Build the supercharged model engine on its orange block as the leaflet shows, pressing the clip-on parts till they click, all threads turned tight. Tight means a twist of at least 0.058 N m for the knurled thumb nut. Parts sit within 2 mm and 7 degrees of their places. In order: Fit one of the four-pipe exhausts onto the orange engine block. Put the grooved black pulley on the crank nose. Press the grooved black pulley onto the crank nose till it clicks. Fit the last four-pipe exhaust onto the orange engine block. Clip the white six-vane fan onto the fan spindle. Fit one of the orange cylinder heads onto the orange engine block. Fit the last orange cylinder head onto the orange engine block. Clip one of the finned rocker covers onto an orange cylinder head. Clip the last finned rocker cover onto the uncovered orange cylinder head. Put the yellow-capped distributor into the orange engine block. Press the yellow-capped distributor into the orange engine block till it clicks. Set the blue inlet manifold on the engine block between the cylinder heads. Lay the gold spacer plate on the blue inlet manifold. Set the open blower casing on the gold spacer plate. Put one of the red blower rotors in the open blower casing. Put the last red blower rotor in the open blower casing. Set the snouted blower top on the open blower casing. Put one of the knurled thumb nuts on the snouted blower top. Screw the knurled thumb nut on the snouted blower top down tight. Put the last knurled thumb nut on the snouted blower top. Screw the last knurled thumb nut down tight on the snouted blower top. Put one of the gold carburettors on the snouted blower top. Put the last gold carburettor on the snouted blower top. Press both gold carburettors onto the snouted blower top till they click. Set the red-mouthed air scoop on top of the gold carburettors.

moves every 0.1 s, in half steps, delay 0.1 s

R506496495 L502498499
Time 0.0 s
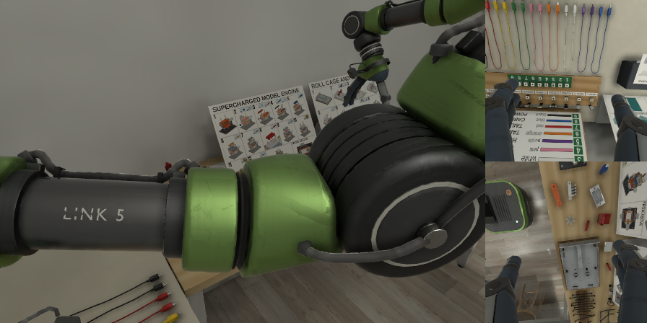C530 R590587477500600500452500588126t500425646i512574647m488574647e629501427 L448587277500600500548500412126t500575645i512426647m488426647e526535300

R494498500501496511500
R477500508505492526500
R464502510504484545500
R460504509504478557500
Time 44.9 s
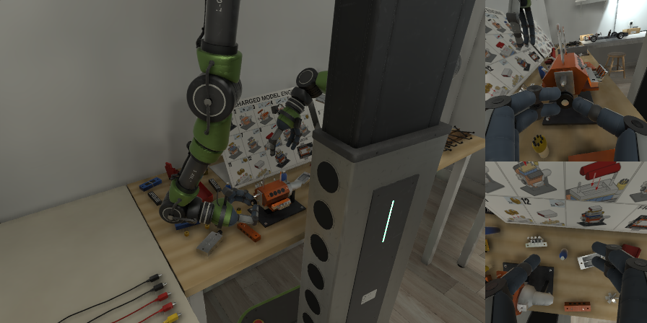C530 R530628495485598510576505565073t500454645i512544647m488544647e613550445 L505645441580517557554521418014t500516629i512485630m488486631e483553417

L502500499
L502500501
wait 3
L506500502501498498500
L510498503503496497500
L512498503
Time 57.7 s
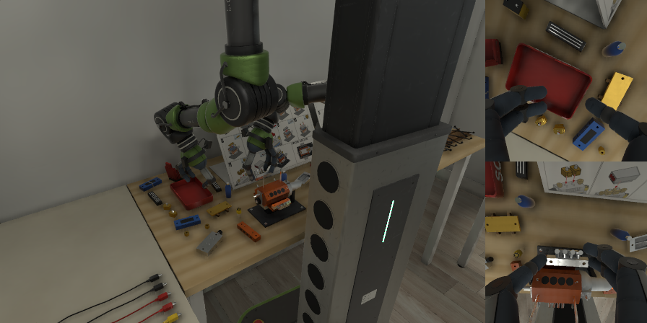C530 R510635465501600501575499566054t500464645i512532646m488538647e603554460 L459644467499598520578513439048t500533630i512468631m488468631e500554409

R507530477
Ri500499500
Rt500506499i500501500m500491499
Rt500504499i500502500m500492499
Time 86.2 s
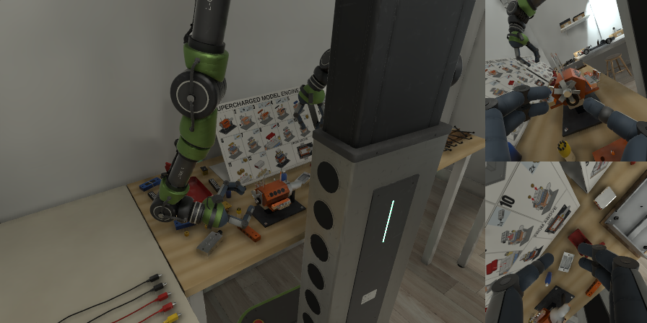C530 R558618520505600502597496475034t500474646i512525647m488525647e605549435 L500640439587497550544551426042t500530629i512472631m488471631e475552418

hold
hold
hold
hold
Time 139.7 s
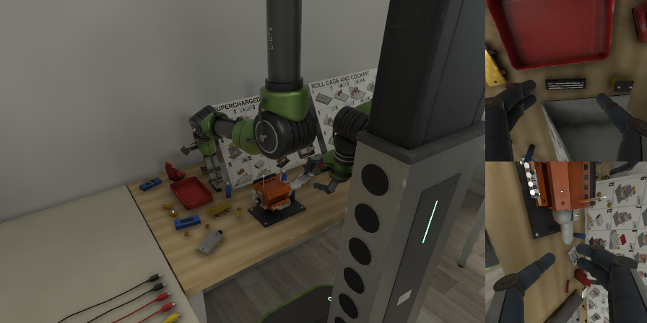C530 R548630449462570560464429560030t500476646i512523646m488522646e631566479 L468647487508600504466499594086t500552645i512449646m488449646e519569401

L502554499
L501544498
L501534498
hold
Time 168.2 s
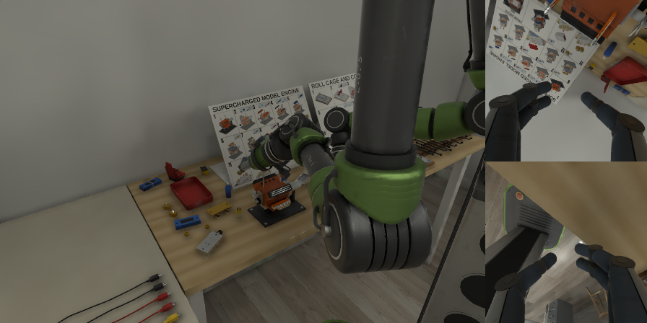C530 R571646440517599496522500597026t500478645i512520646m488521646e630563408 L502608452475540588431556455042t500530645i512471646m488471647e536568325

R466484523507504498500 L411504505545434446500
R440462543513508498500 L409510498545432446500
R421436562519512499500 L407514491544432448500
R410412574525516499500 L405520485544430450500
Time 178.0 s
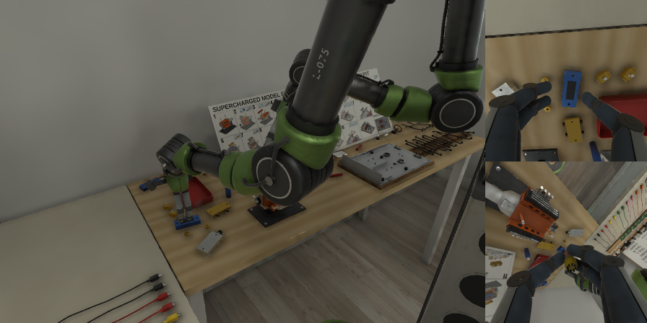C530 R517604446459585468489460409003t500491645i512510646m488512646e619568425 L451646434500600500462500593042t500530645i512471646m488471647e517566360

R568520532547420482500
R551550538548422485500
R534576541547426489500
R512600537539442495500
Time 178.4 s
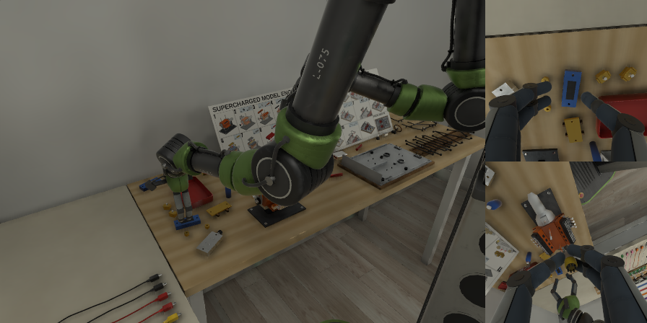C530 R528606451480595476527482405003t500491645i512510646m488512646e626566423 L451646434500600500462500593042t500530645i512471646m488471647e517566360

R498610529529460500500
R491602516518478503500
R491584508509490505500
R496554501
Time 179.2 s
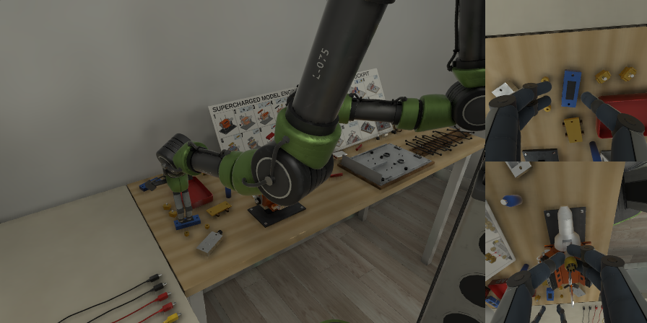C530 R529629457485598491552500415003t500491645i512510646m488512646e629566422 L451646434500600500462500593042t500530645i512471646m488471647e517566360

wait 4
R501498498
hold
hold
R499500502499500489500
R499502504495500480500
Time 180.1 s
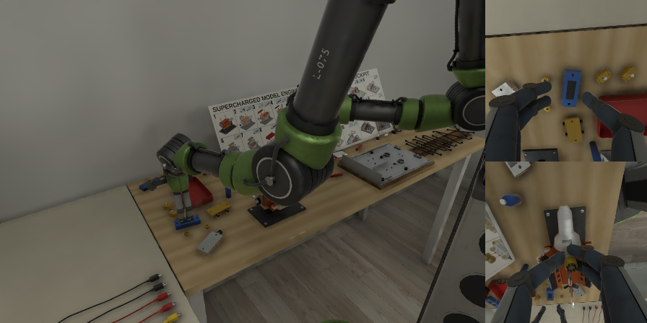C530 R529629457485598491552500415003t500491645i512510646m488512646e629566422 L451646434500600500462500593042t500530645i512471646m488471647e517566360

R499504504495500480500
R499504502
R502506501
R504506499
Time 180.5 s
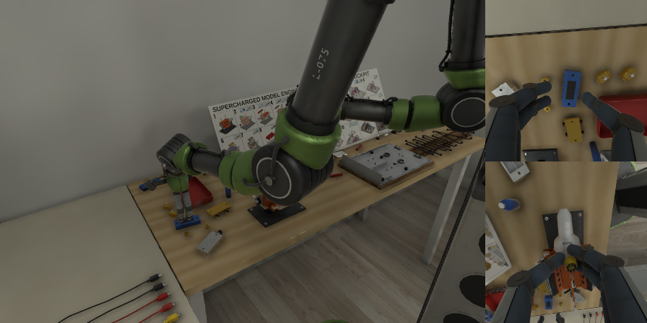C530 R528630458494599489552493415003t500491645i512510646m488512646e624567424 L451646435500600500462500593042t500530645i512471646m488471647e517566360

R502506499
R502504501
R498502499
hold
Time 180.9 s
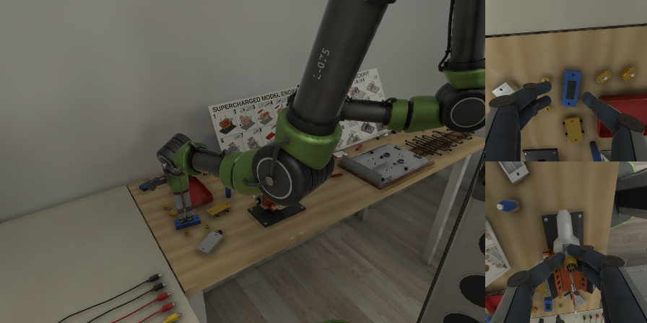C530 R529631458495599489552493415003t500491645i512510646m488512646e623567424 L451646434500600500462500593042t500530645i512471646m488471647e517566360

R499500496
hold
R504500495
R505500497
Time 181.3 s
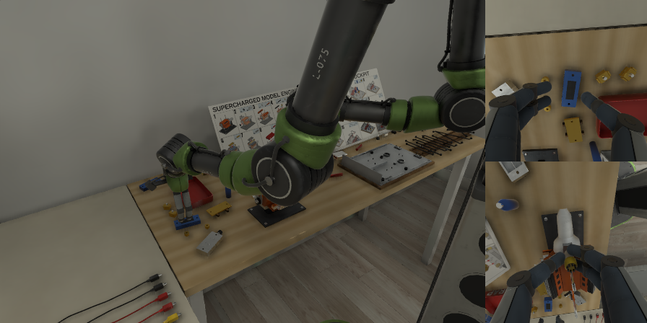C530 R528631457495599489552493415003t500491645i512510646m488512646e623567424 L451646435500600500462500593042t500530645i512471646m488471647e517566360

R504504499
R502508501
hold
hold
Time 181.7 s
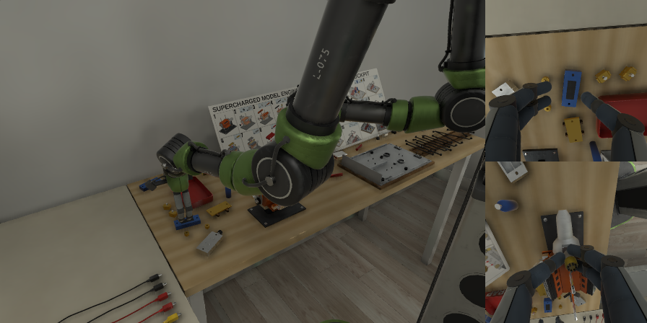C530 R529632457495599489552493415003t500491645i512510646m488512646e623567424 L451646434500600500462500593042t500530645i512471646m488471647e517566360

R500502500
hold
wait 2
Rt500502500i500499500m500499500
Rt500499500i500499500m500499500
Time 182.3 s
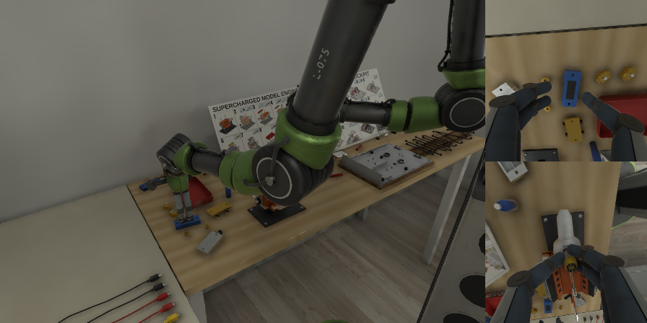C530 R529632457495599489552493415003t500491645i512510646m488512646e623567424 L451646434500600500462500593042t500530645i512471646m488471647e517566360

Rt500498500i500502500m500502500
Rt500497500i500503500m500503500
Rt500496500i500505500m500504500
Rt500492500i500508500m500507500
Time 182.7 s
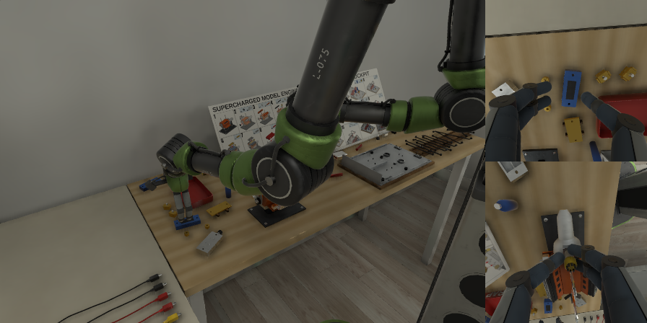C530 R528632457495599489552493415006t500489645i512511646m488513646e623567424 L451646434500600500462500593042t500530645i512471646m488471647e517566360

Rt500493500i500506500
Rt500495500m500503500
Rt500497500
Ri500501500
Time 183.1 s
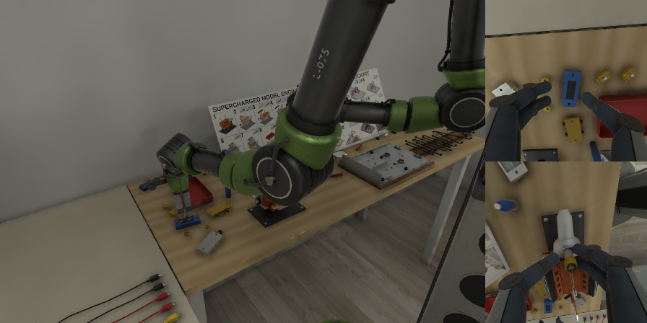C530 R529632457495599489552493415020t500481645i512518646m488519646e623567424 L451646434500600500462500593042t500530645i512471646m488471647e517566360

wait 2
R502494499
R502484499
R502472499
R501460498
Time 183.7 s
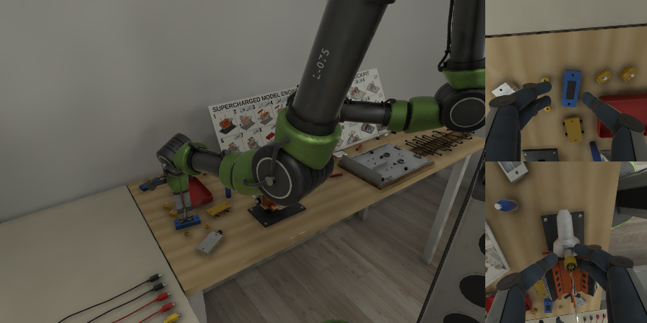C530 R529632457495599489552493415022t500480645i512519646m488519646e623567424 L451646434500600500462500593042t500530645i512471646m488471647e517566360

R501458498
R501460498
R508470488
R517480470
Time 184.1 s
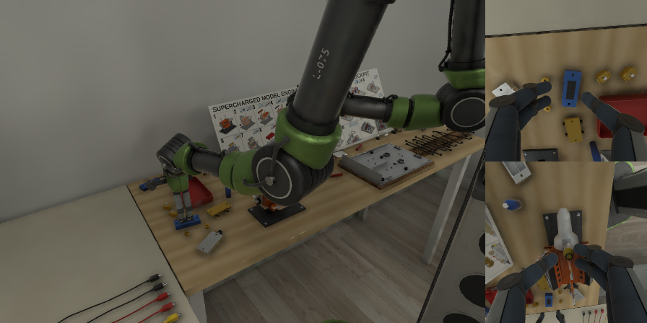C530 R529626457495599489552493415022t500480645i512519646m488519646e624567424 L451646434500600500462500593042t500530645i512471646m488471647e517566360

R522492461
R520502468
R511510482
R504518493
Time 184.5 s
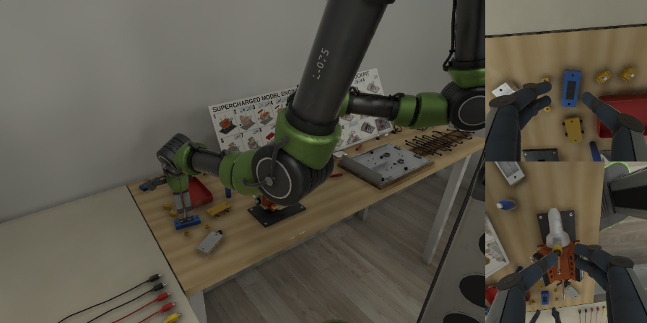C530 R531624453495599489552493415022t500480645i512519646m488519646e627566424 L451646434500600500462500593042t500530645i512471646m488471647e517566360

R501522496
R501524498
R503524497
Rt500496502
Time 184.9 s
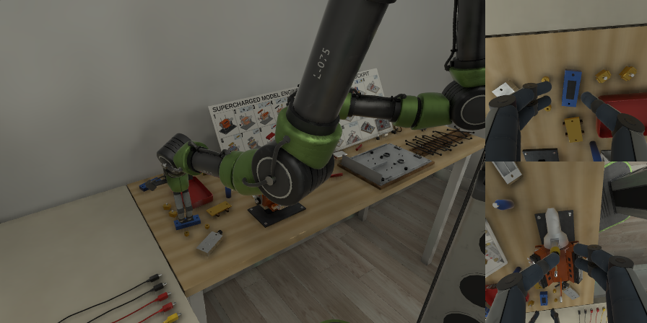C530 R531625453494599489552494415020t500482644i512519646m488519646e628566424 L451646434500600500462500593042t500530645i512471646m488471647e517566360

Rt500495503
Rt500494504
Rt500493504
Rt500492504
Rt500491505
Rt500490505
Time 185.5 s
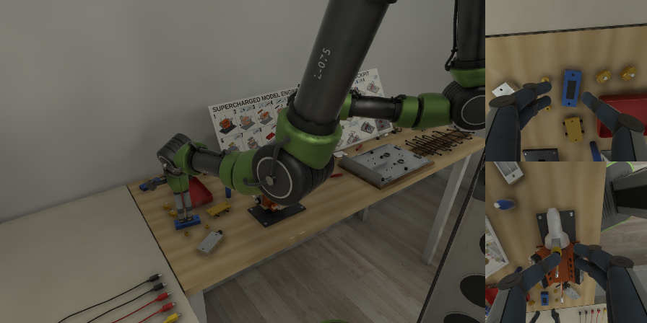C530 R531626453494599490552495415018t500484643i512519646m488519646e628566425 L451646434500600500462500593042t500530645i512471646m488471647e517566360

Rt500489505
hold
Rt500489504
Rt500488504
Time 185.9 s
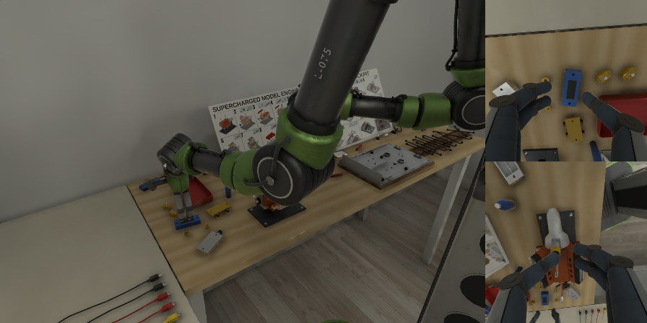C530 R531625453493599491552495415020t500482645i512519646m488519646e628566425 L451646434500600500462500593042t500530645i512471646m488471647e517566360

hold
R504520495t500479503i500508500m500508500 L510500509
R504514495t500467502i500517500m500516500 L527498529500502500500
R503506497t500464501i500515500 L534498535
R500494500t500464500 L527498529
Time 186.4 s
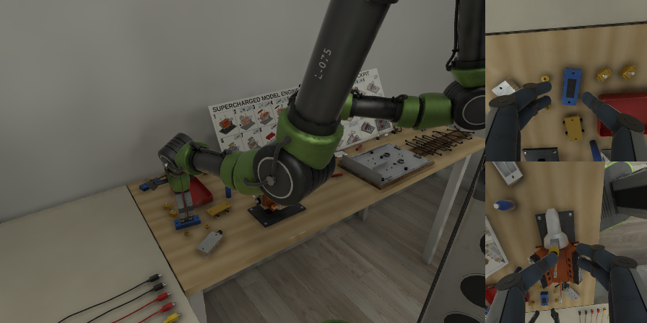C530 R531625452494599490552495415030t500479645i512526647m488526647e628566425 L453646435500600500462500593042t500530645i512471646m488471647e518566360

R499466504t500490499 L514500517
R504430507t500510499
R518428524502498499500t500516500
R539454557507498496500
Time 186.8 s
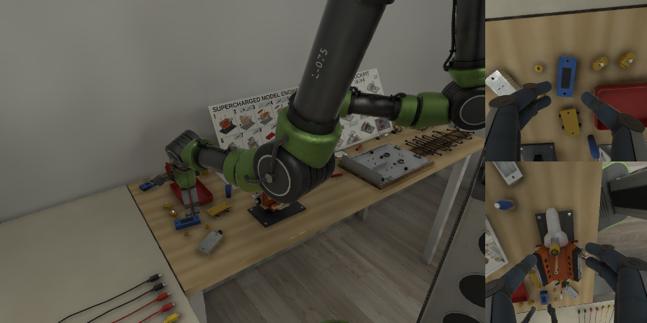C530 R531622453495599489552493415066t500452646i512535646m488535647e628566424 L456646439500600500463500593042t500530645i512471646m488471647e518566361

R558488588512498493500
R570510604514498494500
R570516602514498494500t500501500
R568510587514498494500
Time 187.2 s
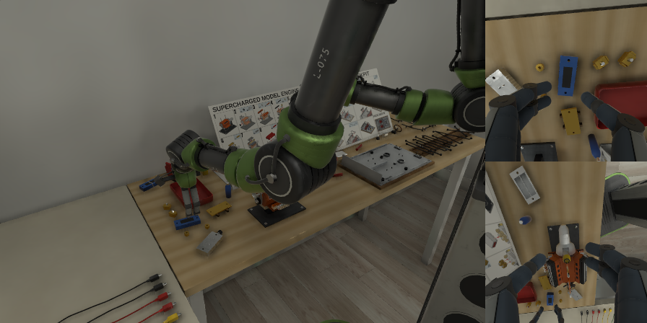C530 R538617463497600493553496415056t500463646i512535646m488535647e629565419 L456646439500600500463500593042t500530645i512471646m488471647e518566361

R554506564512500495500
R535500537
hold
hold
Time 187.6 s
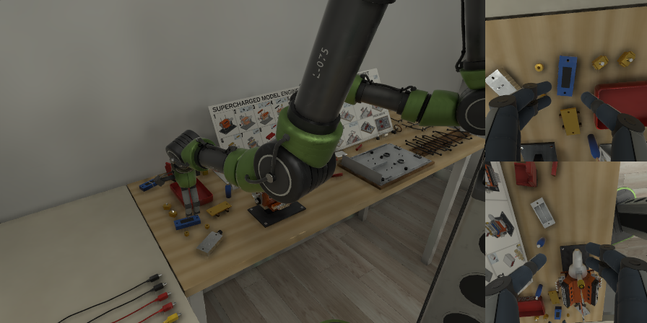C530 R547619475500600499553499415055t500463646i512535646m488535647e628564413 L456646439500600500463500593042t500530645i512471646m488471647e518566361

R504500501
hold
hold
L502520499
L502540499
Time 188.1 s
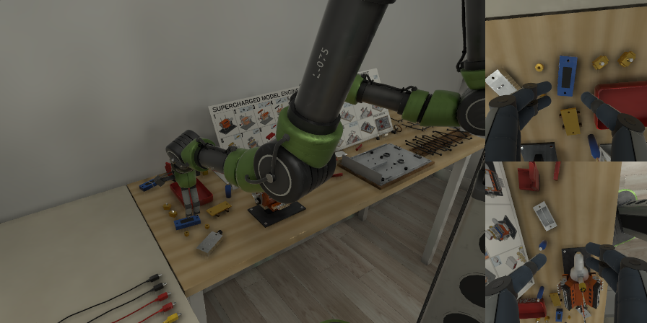C530 R548619476500600500553500415055t500463646i512535646m488535647e628564412 L456646439500600500463500593042t500530645i512471646m488471647e518566361

L502554499
L502552499502500501500
L502542499
L501532498
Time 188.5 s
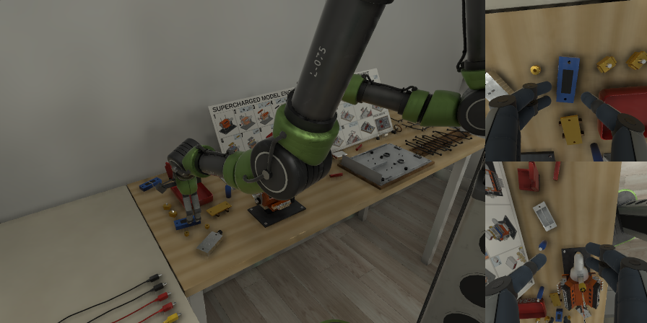C530 R548619476500600500553500415055t500463646i512535646m488535647e629564412 L456652439500600500463500593042t500530645i512471646m488471647e517566363

L501520498
hold
hold
hold
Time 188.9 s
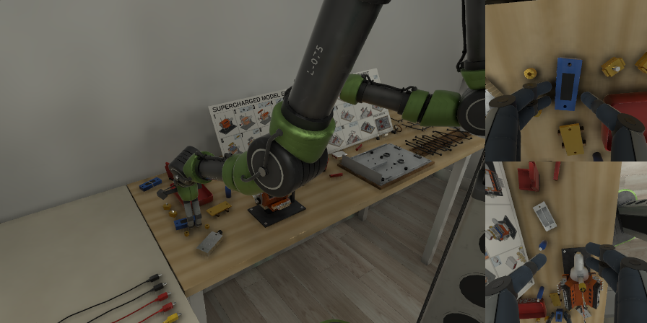C530 R548619476500600500553500415055t500463646i512535646m488535647e629564412 L456657439500600500463500593042t500530645i512471646m488471647e516565364

hold
Lt500492500i500508500m500508500
Lt500489500i500512500m500512500
Lt500489500i500511500m500511500
Lt500494498i500505498m500505498
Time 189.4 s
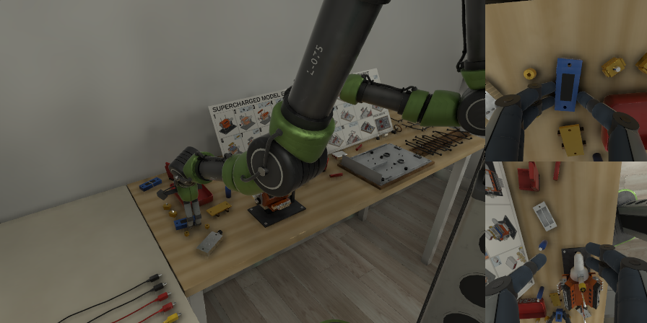C530 R548619476500600500553500415055t500463646i512535646m488535647e629564412 L456657439500600501463499593027t500523645i512478647m488479647e515565364

Lt500483493i500512495m500513495
Lt500473486i500521491m500521491
L502488499t500473486i500522491m500522491
L502470499t500472486i500524490m500525490
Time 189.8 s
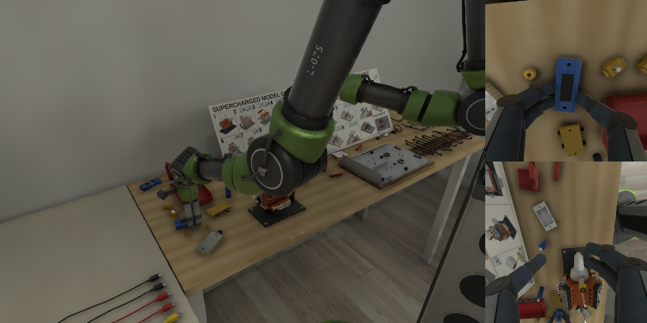C530 R548619476500600500553500415055t500463646i512535646m488535647e629564412 L456657439500600501463499593024t500520644i512479646m488479646e515565364

L498452499496510507500t500473487i500525490
L492438498491526518500
L484438499485544531500
L479444502481560542500
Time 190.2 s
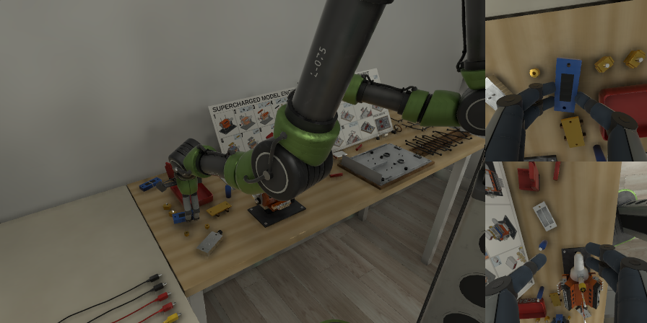C530 R548619476500600500553500415055t500463646i512535646m488535647e629564412 L455650439495600498470500595023t500520644i512479646m488479646e517566362

L474452509477568550500
L473458513476574553500
L473456521476574553500
L475454528478576554500
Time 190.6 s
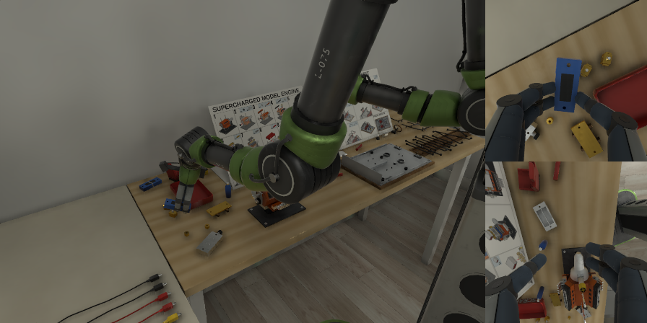C530 R548619476500600500553500415055t500463646i512535646m488535647e629564412 L451643440468595493504508600023t500520644i512479646m488479646e520567361

L480452534478576554500
L484448541477576556500
L490446547477576556500
L496444551477576556500
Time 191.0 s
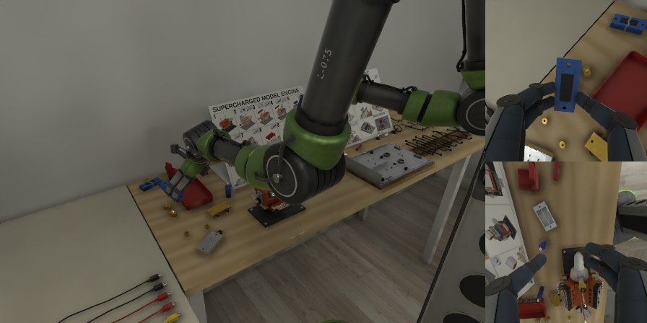C530 R548619476500600500553500415055t500463646i512535646m488535647e629564412 L446635446441581501538526589023t500520644i512479646m488479646e522567361

L505444556476576553500
L510442559478578554500
L519440564478578554500
L526440566478578554500
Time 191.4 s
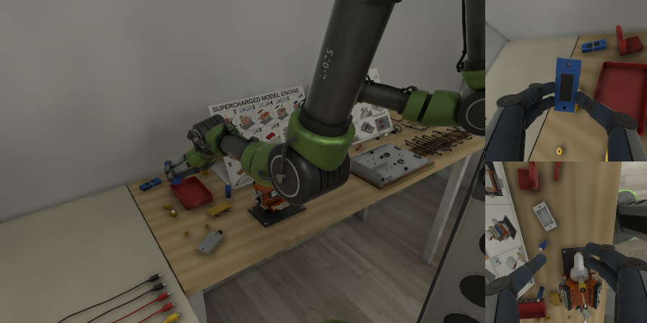C530 R548619476500600500553500415055t500463646i512535646m488535647e629564412 L446626455424562521558550564023t500520644i512479646m488479646e524567360

L535440566478576554500
L543442567478576554500
L551446567478578554500
L560448566478578554500
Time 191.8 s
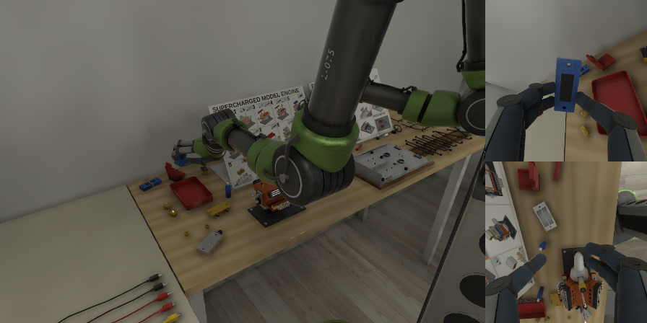C530 R548619476500600500553500415055t500463646i512535646m488535647e628564412 L451617466423544546560573531023t500520644i512479646m488479646e525568360

L567452561478578554500
L575454557478578554500
L582458555480578555500
L587462551480578555500t500474488m500526489
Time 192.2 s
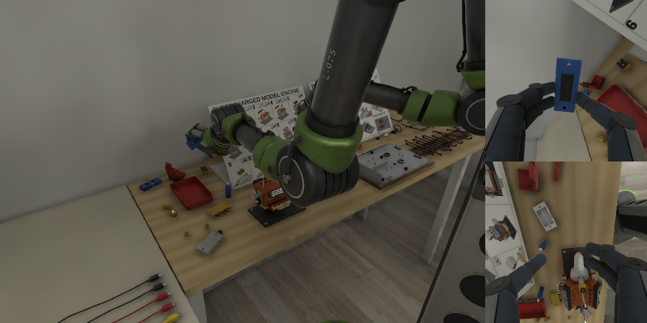C530 R548619476500600500553500415055t500463646i512535646m488535647e628564412 L462609477437530572543590499023t500520644i512479646m488479646e527568359

L591468543478576554500
L596472536478576554500
L599476531478576554500
L601480523478578554500
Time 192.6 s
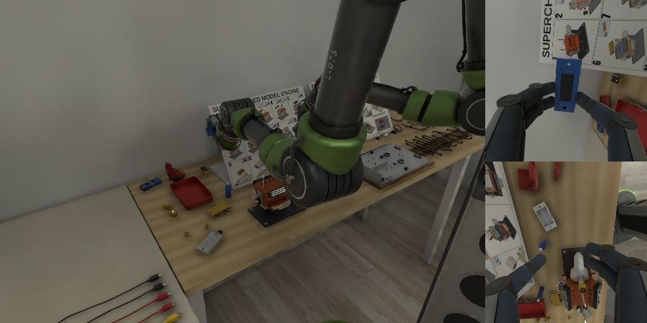C530 R548619476500600500553500415055t500463646i512535646m488535647e628564412 L476604484463525589510597477023t500520644i512479646m488479646e528568359

L602484515478578554500
L602490507478578554500
L601496498478576554500
L598500491478576554500
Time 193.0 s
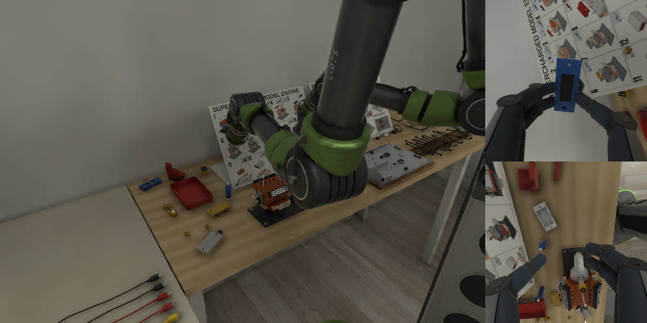C530 R548619476500600500553500415055t500463646i512535646m488535647e628564412 L493602487494530595471591470023t500520644i512479646m488479646e529568358

L592502483478576554500
L588506476475578555500
L582508470475576555500
L578510462475576555500
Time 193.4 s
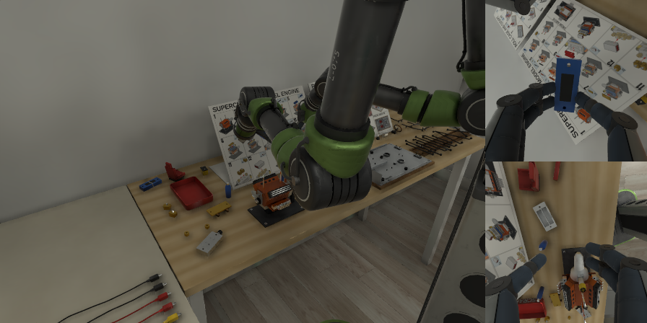C530 R548619476500600500553500415055t500463646i512535646m488535647e628564412 L509604484524546586432571481023t500520644i512479646m488479646e531568356

L571512458476576553500
L562512452475576555500
L553512447475576555500
L546512443475576555500
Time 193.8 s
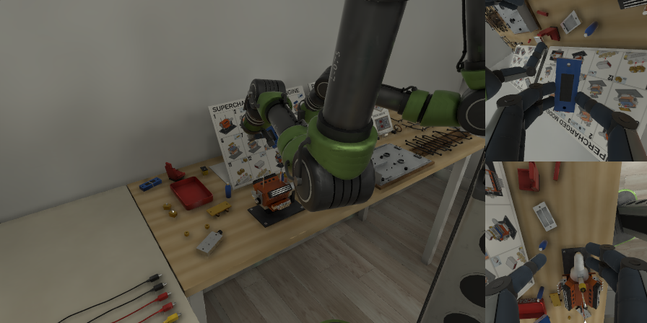C530 R548619476500600500553500415055t500463646i512535646m488535647e628564412 L519606478537563569413550501023t500520644i512479646m488479646e532569356

L537512438474576555500
L529510436474574555500
L519508437474574555500
L510506436473574557500
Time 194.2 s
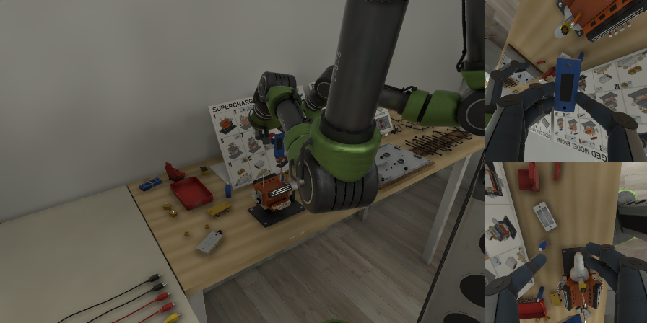C530 R548619476500600500553500415055t500463646i512535646m488535647e628564412 L524608468538582543409525533023t500520644i512479646m488479646e533569354

L502504438473574557500
L495502438471574556500
L488508440471572556500
L483516445471572556500
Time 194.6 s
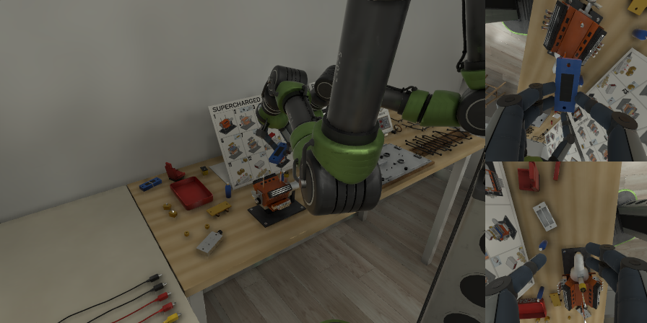C530 R548619476500600500553500415055t500463646i512535646m488535647e628564412 L524609458523596517423507564023t500520644i512479646m488479646e534569353

L482530455476560547500
L486544471484542533500
L492546483
L496534491496510507500
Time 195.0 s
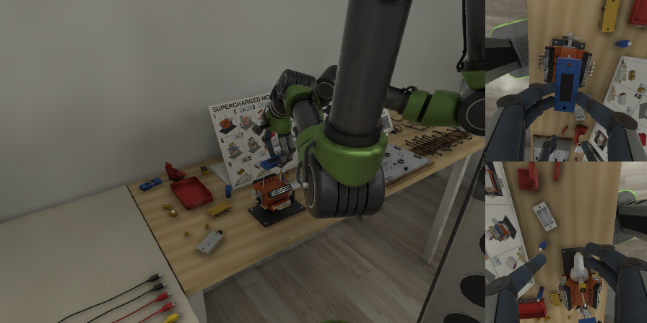C530 R548619476500600500553500415055t500463646i512535646m488535647e628564412 L521614452502600502445500584023t500520644i512479646m488479646e534569351

Lt500475489i500526489
hold
hold
hold
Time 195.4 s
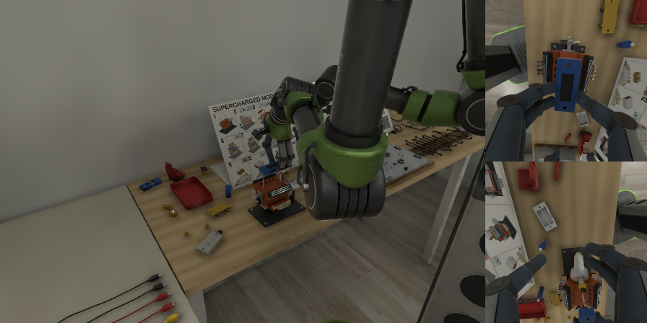C530 R548619476500600500553500415055t500463646i512535646m488535647e628564412 L521618451500600500448500585023t500520644i512480646m488480646e534569350

L499500498498500499500
L499502498494500498500
L498504499
L498504499
L501506498
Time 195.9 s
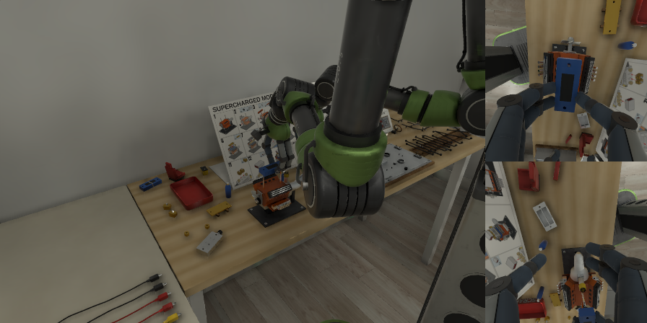C530 R548619476500600500553500415055t500463646i512535646m488535647e628564412 L520618451501600498448502585023t500520644i512480646m488480646e534569351

L501506498
L501508498
L501508498
L501508498
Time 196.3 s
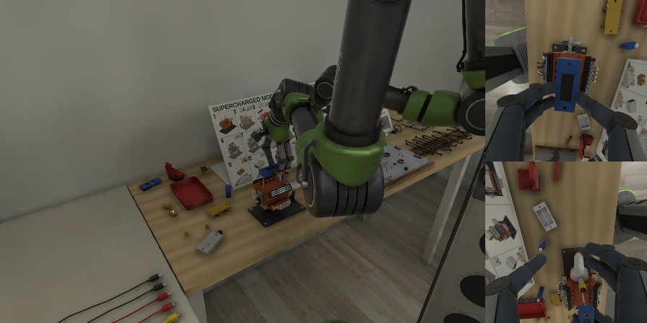C530 R548619476500600500553500415055t500463646i512535646m488535647e628564412 L520620451501600498448503585023t500520644i512480646m488480646e534569351

L501510498
hold
hold
hold
